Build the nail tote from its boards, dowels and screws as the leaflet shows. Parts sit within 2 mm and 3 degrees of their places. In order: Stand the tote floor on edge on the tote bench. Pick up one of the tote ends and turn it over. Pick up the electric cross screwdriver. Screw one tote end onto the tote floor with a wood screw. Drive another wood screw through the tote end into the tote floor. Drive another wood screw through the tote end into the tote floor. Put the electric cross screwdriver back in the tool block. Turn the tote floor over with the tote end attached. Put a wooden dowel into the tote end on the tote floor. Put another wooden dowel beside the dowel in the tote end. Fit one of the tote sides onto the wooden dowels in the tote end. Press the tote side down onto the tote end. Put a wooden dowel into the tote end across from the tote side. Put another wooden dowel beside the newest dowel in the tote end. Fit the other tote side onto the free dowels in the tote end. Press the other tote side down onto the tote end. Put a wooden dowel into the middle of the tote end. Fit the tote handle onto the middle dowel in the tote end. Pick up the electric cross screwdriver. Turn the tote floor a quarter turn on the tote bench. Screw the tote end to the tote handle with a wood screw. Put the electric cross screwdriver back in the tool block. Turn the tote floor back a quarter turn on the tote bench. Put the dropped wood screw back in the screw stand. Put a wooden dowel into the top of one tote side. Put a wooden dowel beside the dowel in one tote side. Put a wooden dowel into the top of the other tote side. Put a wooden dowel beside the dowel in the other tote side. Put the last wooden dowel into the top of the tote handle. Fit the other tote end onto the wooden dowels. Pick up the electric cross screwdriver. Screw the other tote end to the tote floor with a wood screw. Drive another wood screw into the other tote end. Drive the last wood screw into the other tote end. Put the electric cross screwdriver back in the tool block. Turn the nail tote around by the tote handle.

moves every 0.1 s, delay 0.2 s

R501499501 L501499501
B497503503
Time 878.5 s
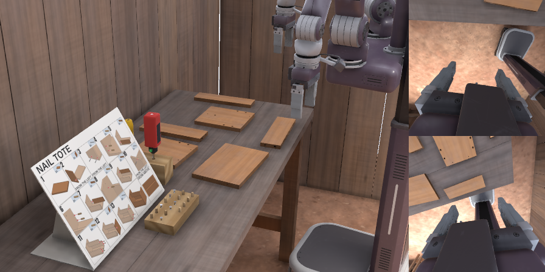C525 R570651764501600500548499587094e617544769 L566652614501600501548499587094e591545656

B488512510
B476523519
B465532527
B459537532
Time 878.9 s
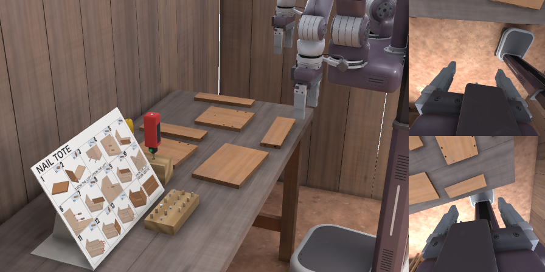C525 R570652758501600499546500589094e618544762 L570652608501600500546500589094e594545648

B459538532
B463535529
B471527523
B483516514
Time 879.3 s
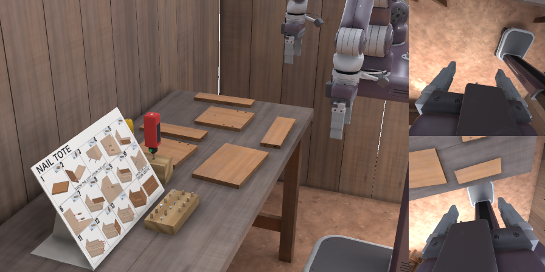C525 R576651726501600501538499593094e622544738 L590653577500600501538498593094e609545623

hold
hold
hold
hold
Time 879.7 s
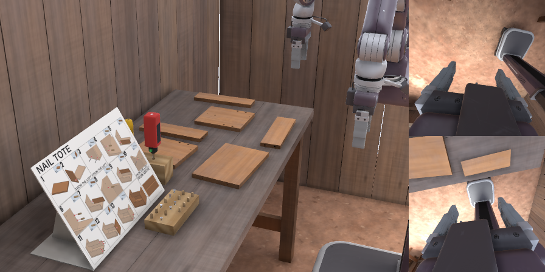C525 R577651720501600500536499593094e624544732 L595652571500600501536499593094e613545617

hold
R502499497
hold
hold
